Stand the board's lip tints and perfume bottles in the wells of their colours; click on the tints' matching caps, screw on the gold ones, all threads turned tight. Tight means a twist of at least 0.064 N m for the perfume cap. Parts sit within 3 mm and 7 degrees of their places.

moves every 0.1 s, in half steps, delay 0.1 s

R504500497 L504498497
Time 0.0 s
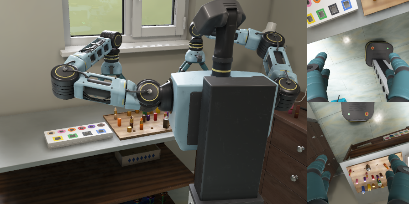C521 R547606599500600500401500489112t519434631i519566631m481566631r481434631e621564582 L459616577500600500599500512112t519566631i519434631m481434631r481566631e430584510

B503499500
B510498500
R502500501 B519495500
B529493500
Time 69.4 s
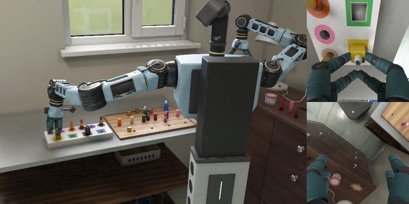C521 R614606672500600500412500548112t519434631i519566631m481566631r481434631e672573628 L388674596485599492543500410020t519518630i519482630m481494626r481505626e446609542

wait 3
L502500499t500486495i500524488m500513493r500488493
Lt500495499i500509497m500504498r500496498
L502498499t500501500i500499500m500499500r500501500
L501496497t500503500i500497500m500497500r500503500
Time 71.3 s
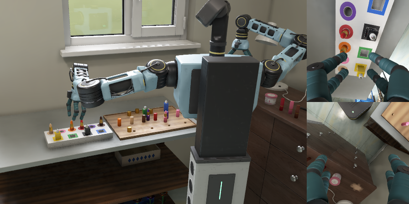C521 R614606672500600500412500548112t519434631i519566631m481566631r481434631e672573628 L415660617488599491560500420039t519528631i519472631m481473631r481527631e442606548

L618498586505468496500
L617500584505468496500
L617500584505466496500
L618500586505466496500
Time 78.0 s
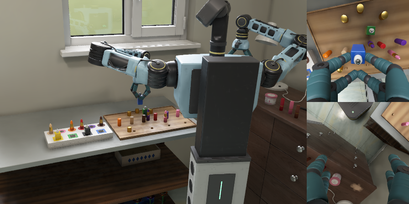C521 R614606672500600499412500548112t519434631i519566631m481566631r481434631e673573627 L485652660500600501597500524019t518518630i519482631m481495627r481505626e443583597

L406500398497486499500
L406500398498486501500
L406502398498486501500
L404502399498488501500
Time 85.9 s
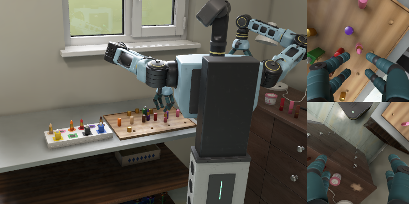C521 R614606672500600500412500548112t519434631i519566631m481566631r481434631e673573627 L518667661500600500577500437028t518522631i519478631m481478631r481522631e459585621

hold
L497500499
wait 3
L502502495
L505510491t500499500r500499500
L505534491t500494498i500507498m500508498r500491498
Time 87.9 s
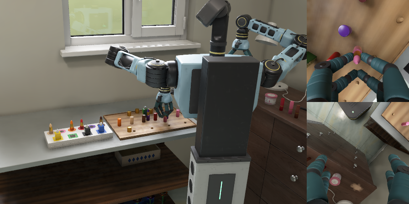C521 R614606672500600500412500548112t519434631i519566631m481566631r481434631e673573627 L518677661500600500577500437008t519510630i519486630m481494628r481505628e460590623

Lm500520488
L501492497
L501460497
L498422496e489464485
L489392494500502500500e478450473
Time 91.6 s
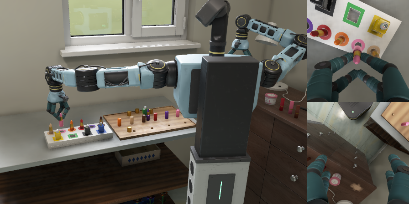C521 R614606672500600500412500548112t519434631i519566631m481566631r481434631e673573627 L388667619500600500431500428008t519510630i519486630m481494628r481505628e438598562

L501510497
hold
hold
hold
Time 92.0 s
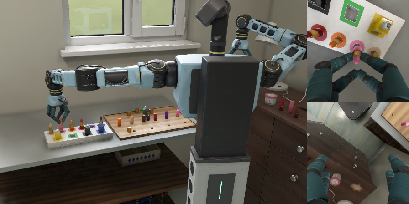C521 R614606672500600500412500548112t519434631i519566631m481566631r481434631e673573628 L388669619500600500431500428008t519510630i519486630m481494628r481505628e438598563

hold
hold
L504498498
L506496499
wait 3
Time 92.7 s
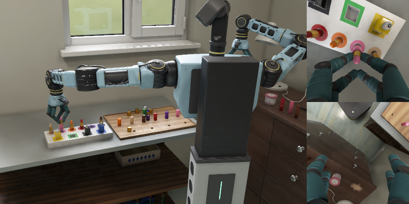C521 R614606672500600500412500548112t519434631i519566631m481566631r481434631e673573628 L388669619500600500431500428008t519510630i519486630m481494628r481505628e438598562

hold
L501500497
L503504496
L503508496
L503510496
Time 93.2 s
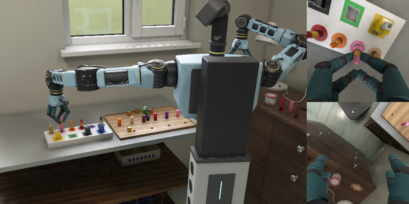C521 R614606672500600500412500548112t519434631i519566631m481566631r481434631e673573628 L389670619500600500431500428008t519510630i519486630m481494628r481505628e438598562

L502512499
L502512499
L502512499
L503510496t500484492i499528485
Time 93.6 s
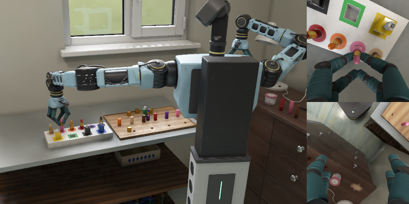C521 R614606672500600500412500548112t519434631i519566631m481566631r481434631e673573628 L389672619500600500431500428008t519510630i519486630m481494628r481505628e438598563

L503510496
L503510496
L502512499
L502512499
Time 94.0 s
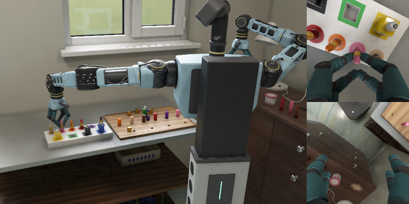C521 R614606672500600500412500548112t519434631i519566631m481566631r481434631e673573628 L389674619500600500431500428008t519510630i519486630m481494628r481505628e438598563

L502512499
L502510499
L502508499
hold
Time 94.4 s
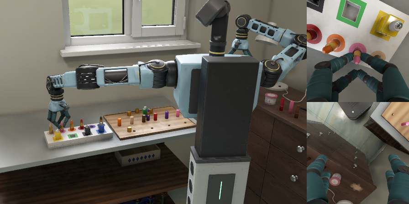C521 R614606672500600500412500548112t519434631i519566631m481566631r481434631e673573628 L389676619500600500431500428008t519510630i519486630m481494628r481505628e437598565

hold
hold
Lt500487495i499522490m500515492r500485492
L503498496t500496498i500508497m500505497r500495497
Lt500501500i500499500m500499500r500501500
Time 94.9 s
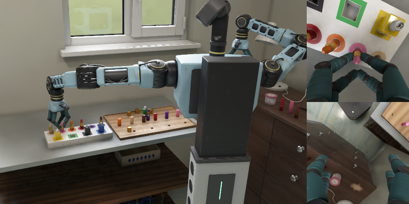C521 R614606672500600500412500548112t519434631i519566631m481566631r481434631e673573628 L389676619500600500431500428008t519511630i519486630m481494628r481505628e437598565

L501496497t500503500i500497500m500497500r500503500
L501494497t500504500i500495500m500495500r500505500
L502486499t500507500i500493500m500491501r500510501
L505456502i500495500m500491502r500510502
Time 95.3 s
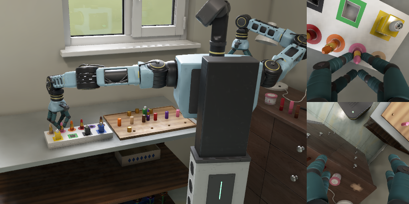C521 R614606672500600500412500548112t519434631i519566631m481566631r481434631e673573628 L388676619500600500431500428015t519514630i519483630m481491628r481508629e437598564

L514426507500502500500t500506500i500496500m500490502r500511502
L544418524500506500500t500509501i500493501m500488502r500513502
L576428544500508500500m500490501
L601450561500512500500
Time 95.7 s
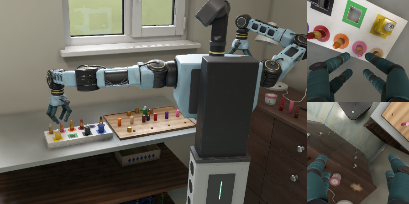C521 R614606672500600500412500548112t519434631i519566631m481566631r481434631e673573628 L391667621500600500430500429029t519522631i519477631m481480630r481520631e438598561

L614470570500514500500i500498500m500496500
L621484574499518498500r500502500
L624492577499518498500
L626496576501520497500
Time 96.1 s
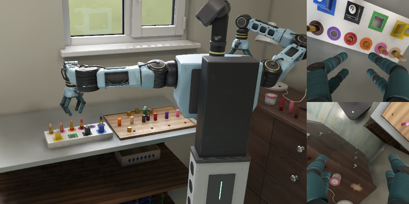C521 R614606672500600500412500548112t519434631i519566631m481566631r481434631e672573628 L409661633499600500424499435038t519527631i519473631m481473631r481527631e438597562

L626498576501522497500
L626500576501522497500
L628500575501522497500
L628500575499522498500
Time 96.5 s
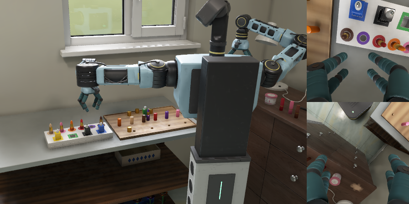C521 R614606672500600500412500548112t519434631i519566631m481566631r481434631e673573628 L429661645499600500417499444038t519527631i519473631m481472631r481527631e437595571

L628500575500522500500
L626500576502522499500
L626498576502522499500
L625498574501522497500e526482603
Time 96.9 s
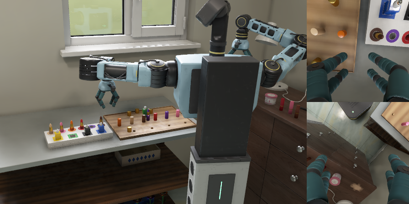C521 R614606672500600500412500548112t519434631i519566631m481566631r481434631e673573627 L446661656499600500412499453038t519527631i519473631m481472631r481527631e438592581

L625498574501522497500e534482606
L625500574501520497500e543480606
L623502575502518499500
L621506574502518499500
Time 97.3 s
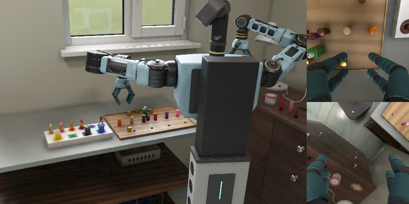C521 R614606672500600500412500548112t519434631i519566631m481566631r481434631e672574627 L469661670500600500406500465038t519527631i519473631m481472631r481527631e445589602

L616512569500516500500
L600518559502512499500
L581524546502510499500
L554524530
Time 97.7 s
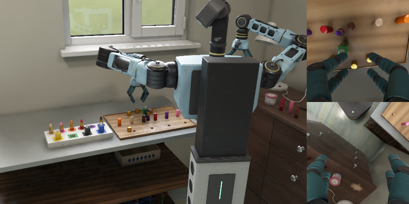C521 R614606672500600500412500548112t519434631i519566631m481566631r481434631e672574627 L484663680499600499404499472038t519527631i519473631m481472631r481527631e452589614

L532522516
L514514507
L505508502
hold
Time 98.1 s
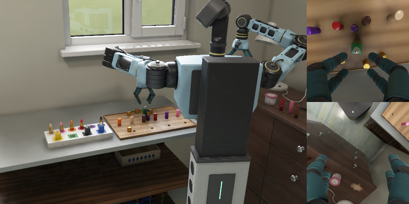C521 R614606672500600500412500548112t519434631i519566631m481566631r481434631e672574627 L492667684500600500403500475038t519527631i519473631m481472631r481527631e457591619

hold
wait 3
L498500496
L496500497
hold
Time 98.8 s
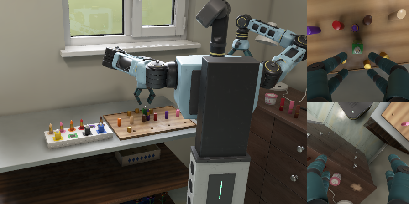C521 R614606672500600500412500548112t519434631i519566631m481566631r481434631e672574627 L492667685500600500403500475038t519527631i519473631m481472631r481527631e457591619

hold
hold
L505502496500502500500
L506510495500506500500t500499500i500501500r500499500
L506536495t500494498i500508498m500508498r500491498
